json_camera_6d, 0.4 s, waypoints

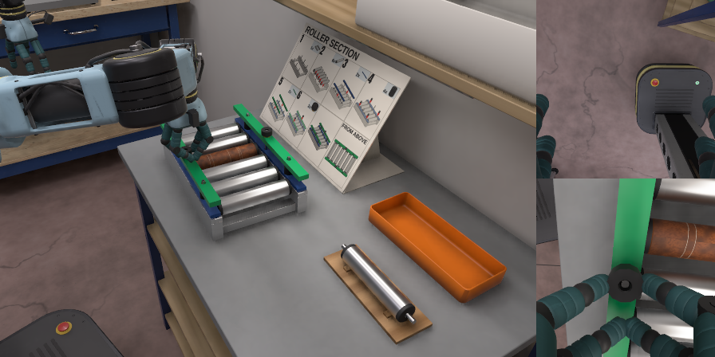R -172 -55 1022, 0 81 59, 83 -32 45, 19, tips 19 -18 130, 19 18 131, -19 5 127, -19 -5 127. L -619 -287 1216, 0 81 59, 71 42 -57, 112, tips 19 66 131, 19 -66 131, -19 -66 131, -19 66 131. Base. Camera 1482, 0 -81 -59
{"right": {"position": [-0.172, -0.055, 1.022], "rotation": [-0.551, -0.496, 0.671, 0.835, -0.323, 0.446], "gripper": 0.019, "thumb": [0.019, -0.018, 0.130], "index": [0.019, 0.018, 0.131], "middle": [-0.019, 0.005, 0.127], "ring": [-0.019, -0.005, 0.127]}, "left": {"position": [-0.619, -0.287, 1.216], "rotation": [0.705, -0.417, 0.574, 0.709, 0.419, -0.567], "gripper": 0.112, "thumb": [0.019, 0.066, 0.131], "index": [0.019, -0.066, 0.131], "middle": [-0.019, -0.066, 0.131], "ring": [-0.019, 0.066, 0.131]}, "base": [0.000, 0.000, 0.000]}

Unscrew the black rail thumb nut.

{"right": {"position": [-0.164, -0.067, 1.036], "rotation": [-0.987, 0.091, -0.129, -0.158, -0.583, 0.797], "gripper": 0.004, "thumb": [0.018, 0.001, 0.123], "index": [0.019, -0.010, 0.117], "middle": [-0.019, -0.010, 0.118], "ring": [-0.019, 0.010, 0.118]}, "left": {"position": [-0.619, -0.287, 1.216], "rotation": [0.705, -0.417, 0.573, 0.709, 0.419, -0.567], "gripper": 0.112, "thumb": [0.019, 0.066, 0.131], "index": [0.019, -0.066, 0.131], "middle": [-0.019, -0.066, 0.131], "ring": [-0.019, 0.066, 0.131]}, "base": [0.000, 0.000, 0.001]}
